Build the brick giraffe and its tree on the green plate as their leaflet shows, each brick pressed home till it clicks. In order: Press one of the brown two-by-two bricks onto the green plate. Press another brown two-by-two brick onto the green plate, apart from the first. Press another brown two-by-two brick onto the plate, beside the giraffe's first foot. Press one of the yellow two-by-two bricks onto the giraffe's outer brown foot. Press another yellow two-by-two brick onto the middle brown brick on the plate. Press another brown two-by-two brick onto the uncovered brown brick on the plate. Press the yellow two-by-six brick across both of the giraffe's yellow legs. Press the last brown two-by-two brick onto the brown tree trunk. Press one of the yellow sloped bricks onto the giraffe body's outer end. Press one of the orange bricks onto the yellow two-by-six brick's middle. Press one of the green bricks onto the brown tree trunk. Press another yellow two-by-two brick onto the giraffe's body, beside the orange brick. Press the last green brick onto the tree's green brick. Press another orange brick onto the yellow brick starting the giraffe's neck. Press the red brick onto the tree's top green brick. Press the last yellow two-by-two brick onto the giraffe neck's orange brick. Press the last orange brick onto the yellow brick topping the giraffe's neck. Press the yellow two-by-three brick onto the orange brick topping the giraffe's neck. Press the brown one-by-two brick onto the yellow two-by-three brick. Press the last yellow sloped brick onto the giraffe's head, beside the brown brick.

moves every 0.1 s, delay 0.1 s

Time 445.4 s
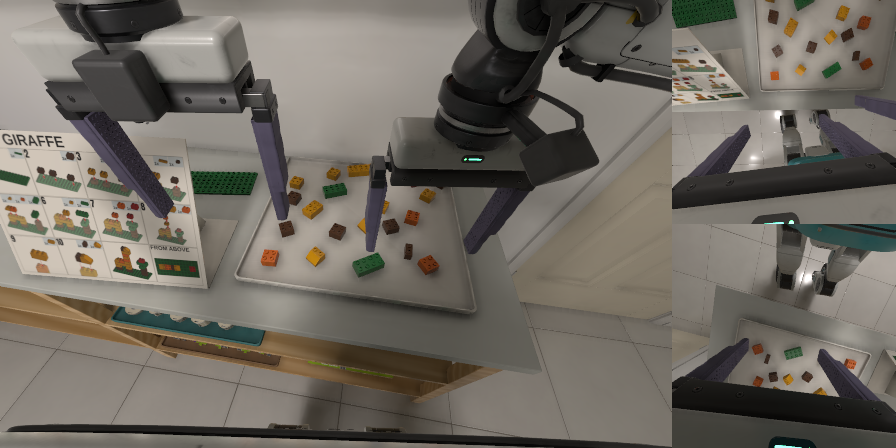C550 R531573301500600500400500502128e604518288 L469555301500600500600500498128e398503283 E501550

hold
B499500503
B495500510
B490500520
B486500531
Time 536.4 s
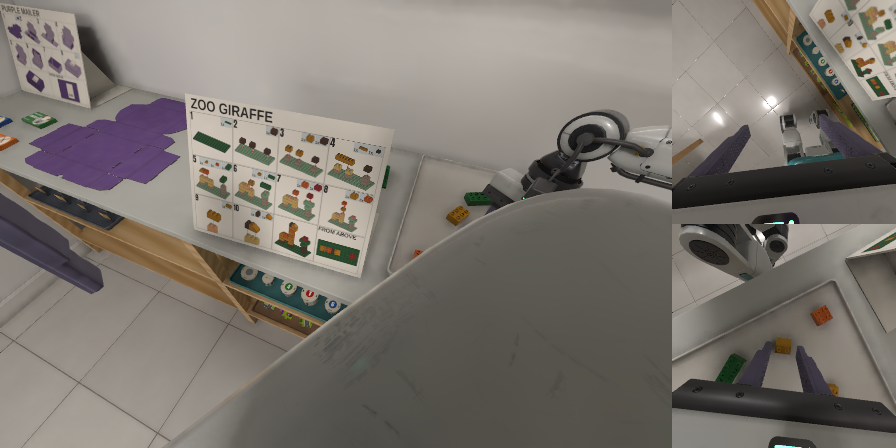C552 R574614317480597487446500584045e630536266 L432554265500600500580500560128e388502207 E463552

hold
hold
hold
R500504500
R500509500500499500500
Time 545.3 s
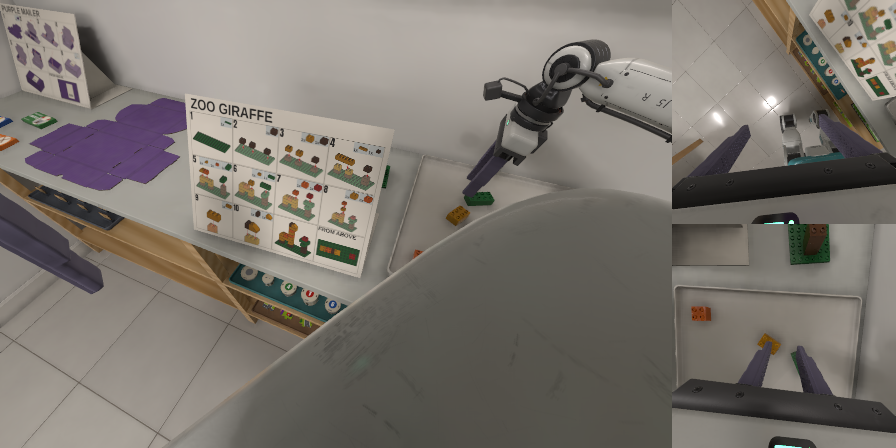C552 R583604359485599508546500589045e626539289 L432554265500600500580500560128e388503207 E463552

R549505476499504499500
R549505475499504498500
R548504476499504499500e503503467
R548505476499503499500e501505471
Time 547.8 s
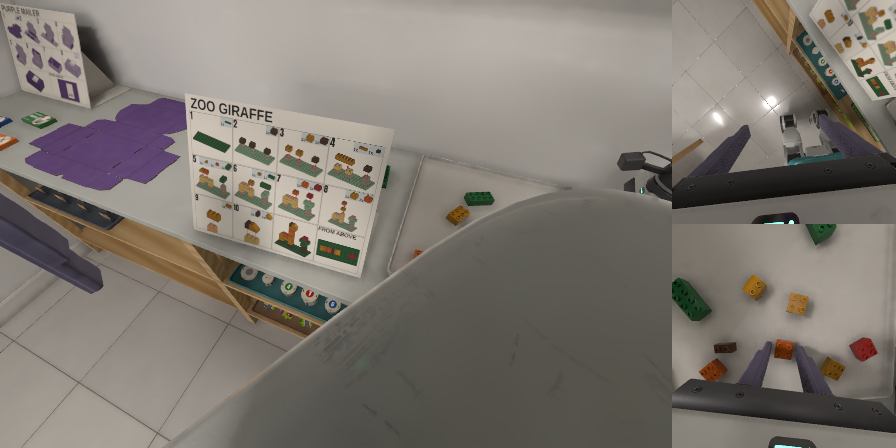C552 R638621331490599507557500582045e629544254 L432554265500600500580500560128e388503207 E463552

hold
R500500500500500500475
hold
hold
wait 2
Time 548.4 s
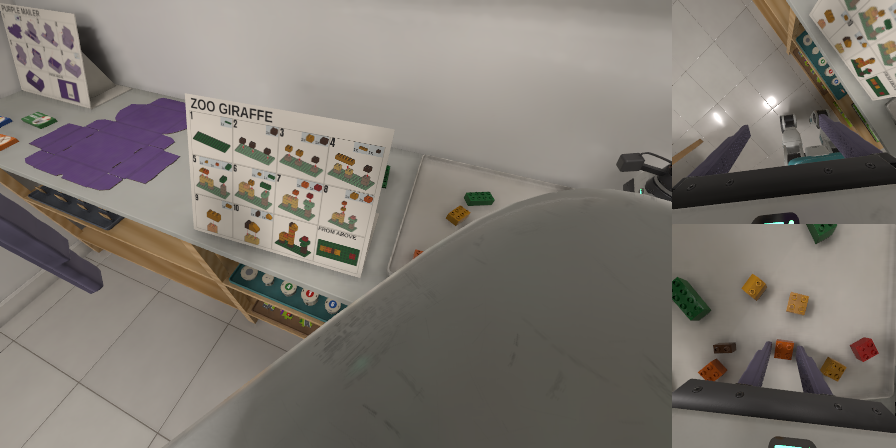C551 R638621331490599507557500582042e629544254 L432554265500600500580500560128e388503207 E463552

hold
R500499500
R499493501
R496487503
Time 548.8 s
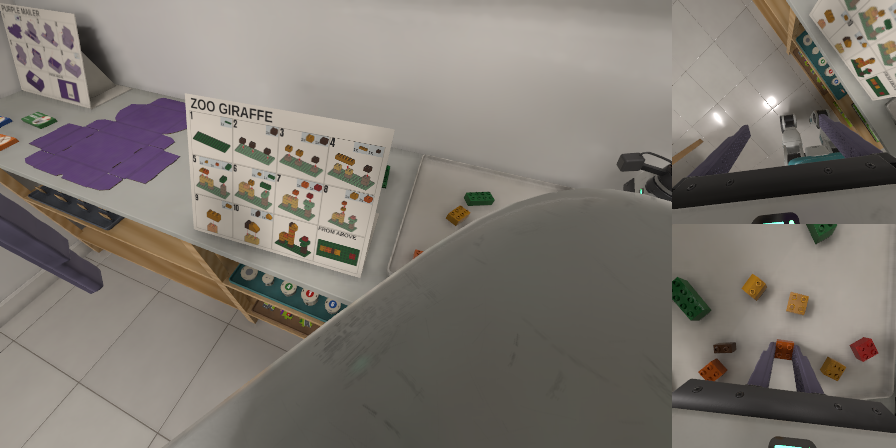C552 R638621331490599507557500582030e629544254 L432554265500600500580500560128e388503207 E463552

R487482510500499500500e501497506
R477479518500498500500e502496514
R468482526500497500500e502497521
R462487530500497500500e502496528
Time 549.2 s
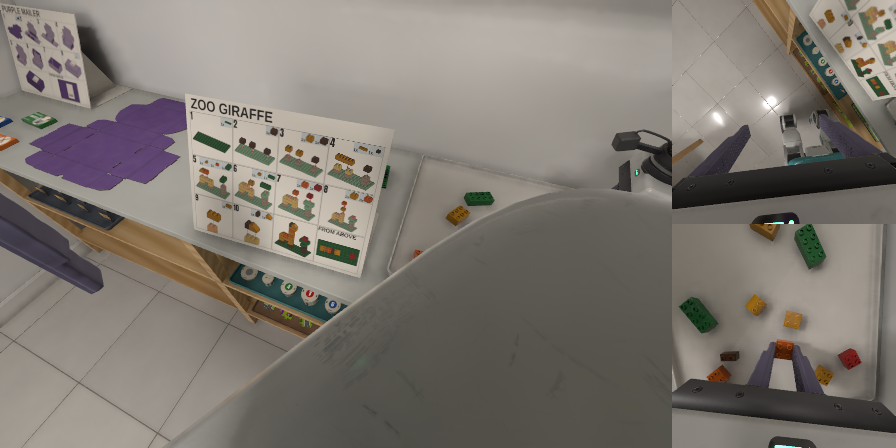C551 R631613337490599507556500583030e630542256 L432554265500600500580500561128e388503207 E463552

R459491531500496500500e501496531
R458493531500496500500e499498533
R457494531500497501500e497498535
R456496530500497501500e495498537
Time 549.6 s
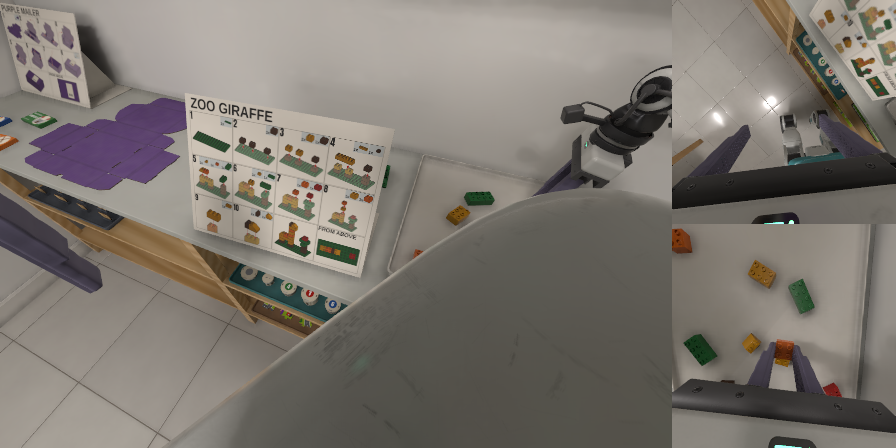C552 R613609350490599506551500586030e630541270 L432554265500600500580500560128e388503207 E463552

R456497529501496500500e493498537
R455496529501496500500e491497537
R455495528501497501500e488496539
R455496526500497501500
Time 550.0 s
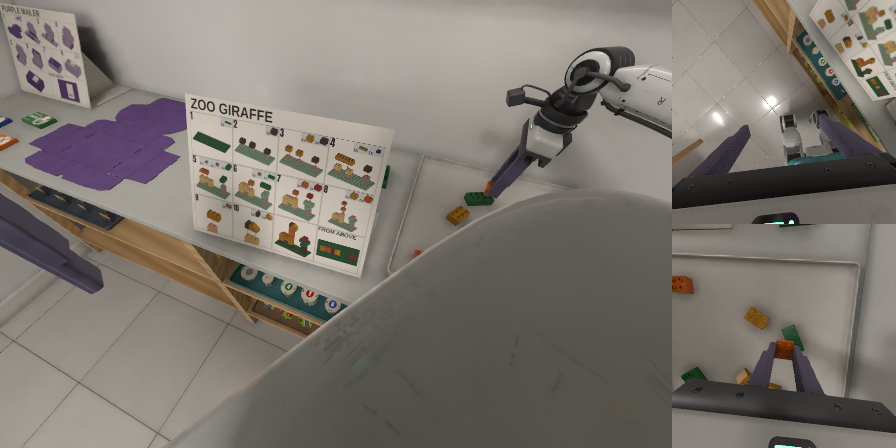C551 R593607363490599505546500589030e627539286 L432554265500600500580500561128e388503207 E463552

R454496526500496500500
R454496525500496500500
R453496525501497500500
R453496524501497500500
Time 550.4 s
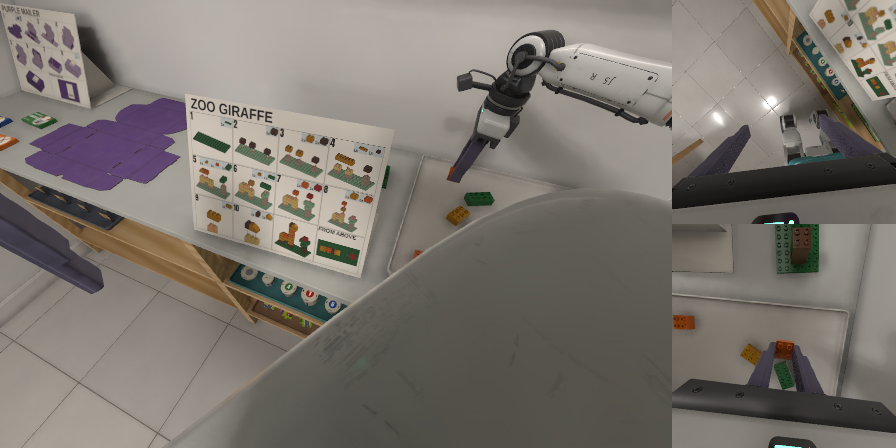C552 R573605374489599504542501591030e619536304 L432554265500600500580500560128e388503207 E463552

R453496523501496500500
R452496523501496501500
R452496522500497501500
R452496521500497500500
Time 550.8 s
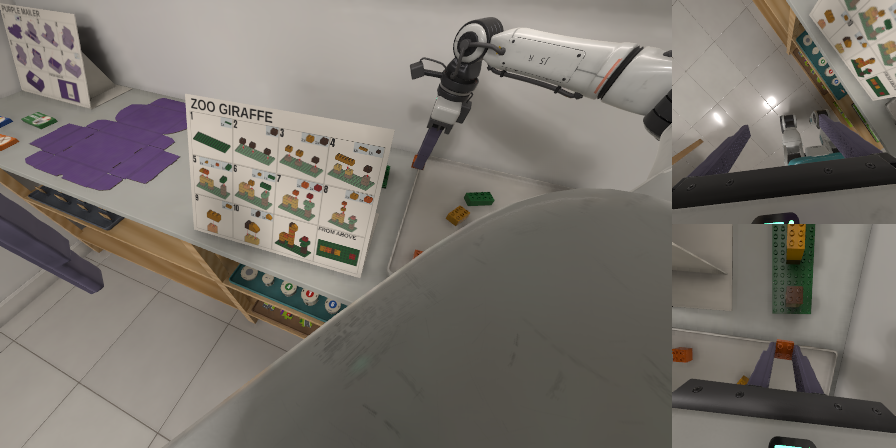C552 R552604384489599504537500593030e607534319 L432554265500600500580500560128e388503207 E463552

R451496520501496500500e462493527
R451496519501496500500e459491525
R451496518501497500500
R451497518501497500500
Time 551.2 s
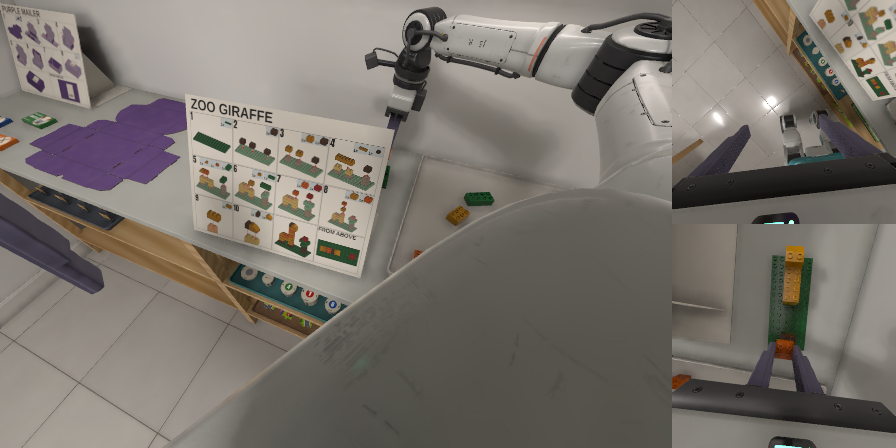C551 R531602393489599503532501595030e589531332 L432554265500600500580500561128e388502207 E463552

R451498517501497501500
R454500515501497501500
R460502512501497500500
R468504510501497500500
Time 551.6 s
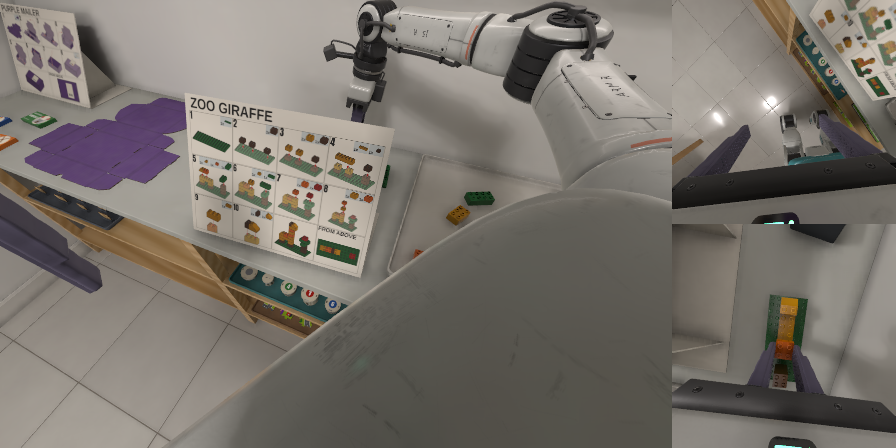C552 R508601400489599503527501596030e564531340 L432554265500600500580500560128e388502207 E463552

R479506507
R489507504
R496505501
R499502500
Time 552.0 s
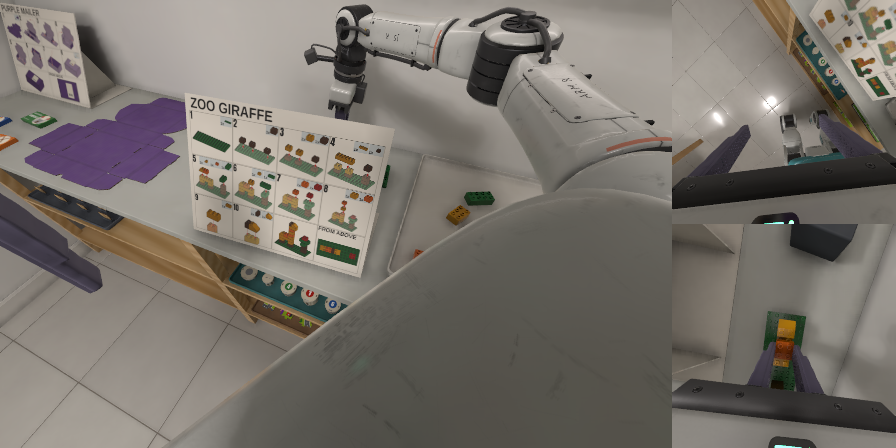C552 R502604402488599503525500597030e557532341 L432554265500600500580500560128e388502207 E463552

hold
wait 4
R498500501
R496501501499499500500
hold
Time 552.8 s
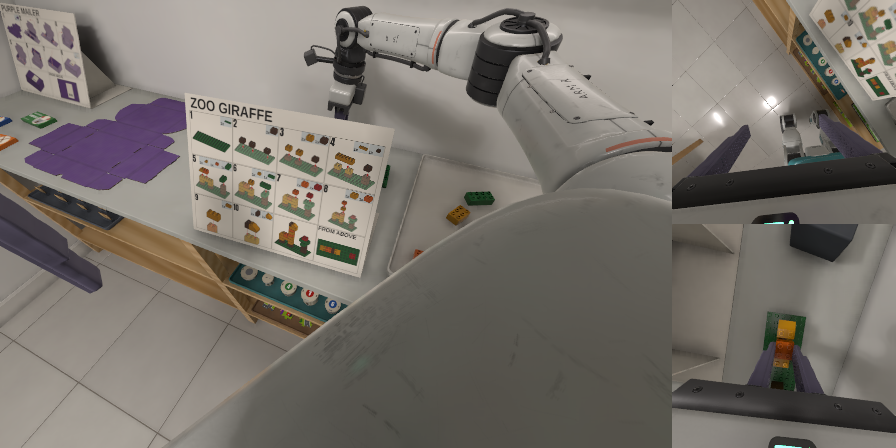C551 R502604402488599503525500597030e557532341 L432554265500600500580500560128e388502207 E463552

R498501500
R499503500
R499505500
R500507500
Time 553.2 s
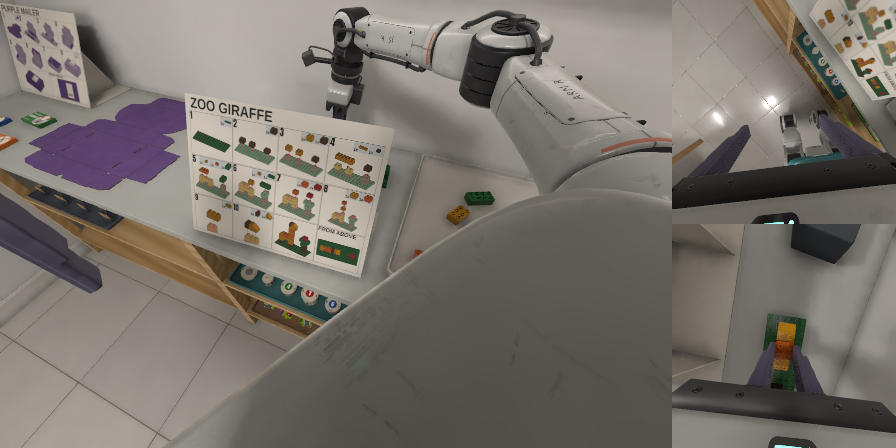C551 R501605402488599502524501597030e555533341 L432554265500600500580500560128e388502207 E463552

R500509500
R500512500
R500515500
hold
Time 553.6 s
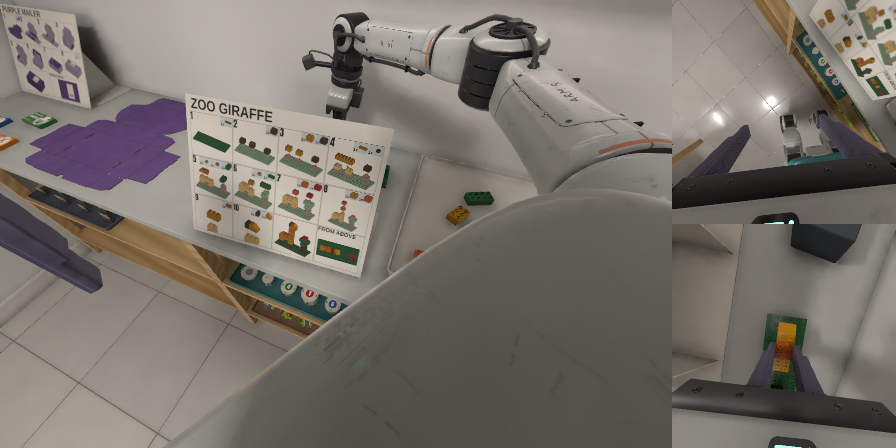C551 R501606403488599503525500597030e555534342 L432554265500600500580500560128e388503207 E463552

hold
hold
R500508500
R500504500500500500512
R500503500
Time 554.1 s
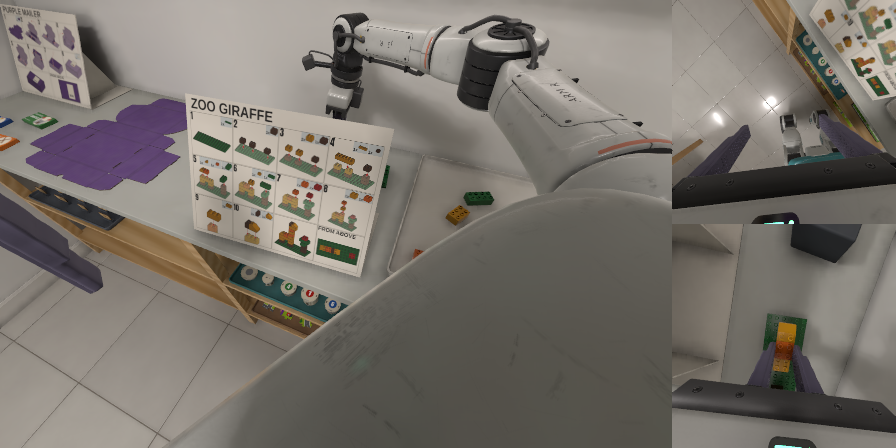C551 R501606403488599503525500597030e555534342 L432554265500600500580500560128e388503207 E463552

hold
R500502500
hold
hold
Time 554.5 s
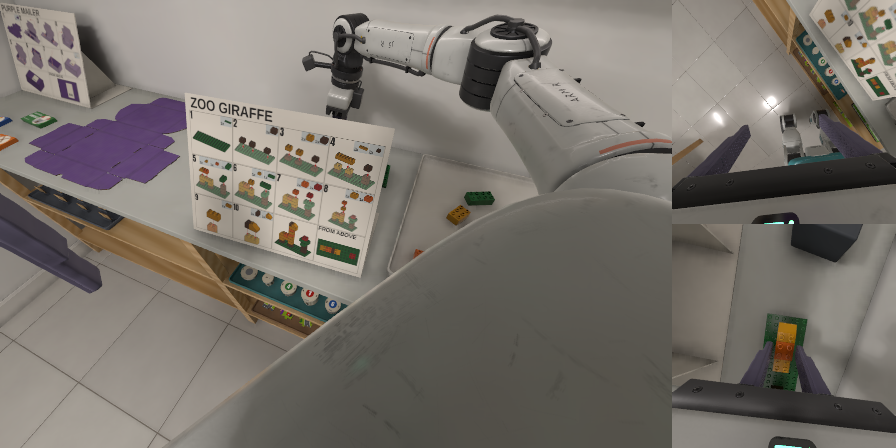C552 R501607402488599503525500597042e555534341 L432554265500600500580500560128e388502207 E463552

R500499500
R501493499
R504485496500501499500
R513479488499504498500
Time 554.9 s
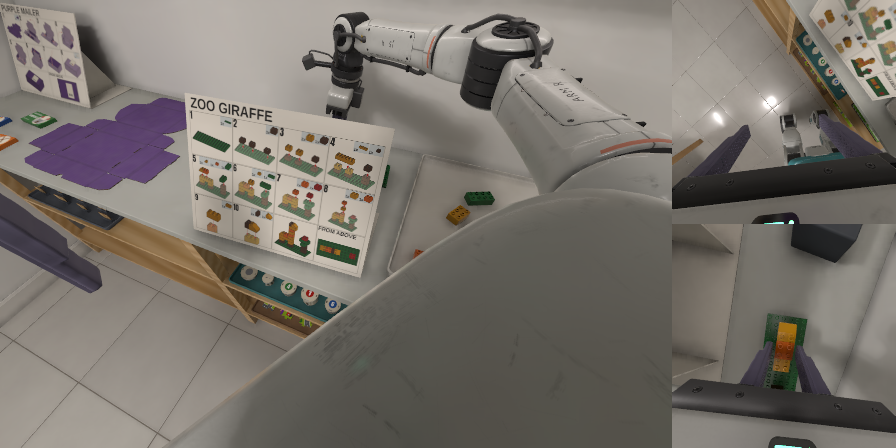C552 R501605402488599503525500597042e556533341 L432554265500600500580500560128e388502207 E463552

R523478479499508498500
R532483470499511497500
R538489464498512496500
R540494462497513496500
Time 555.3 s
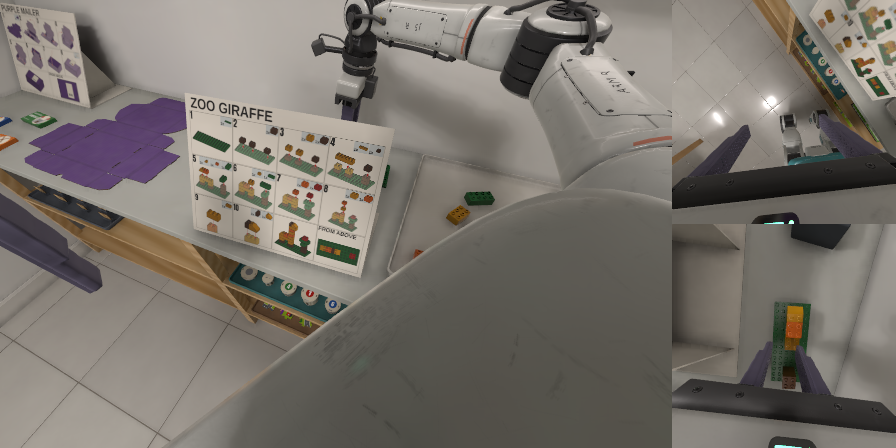C552 R510597393492600504535500594042e570528339 L432554265500600500580500560128e388502207 E463552

R541497461497513496505e546498481
R541499460497513496500
R541501460496513496514
R541502461496514496500
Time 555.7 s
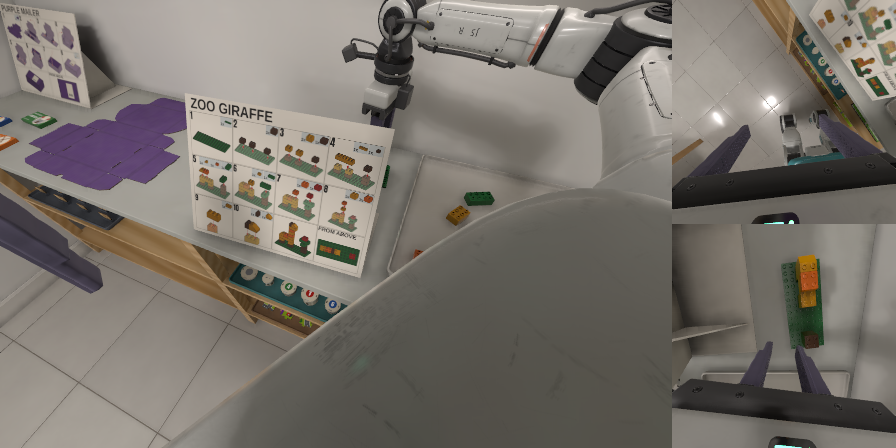C551 R528595377498600502552499585042e590528331 L432554265500600500580500560128e388503207 E463552

R541503461496514497517
R541504460496513497500
R541504460496513496508
R541505460496513496500
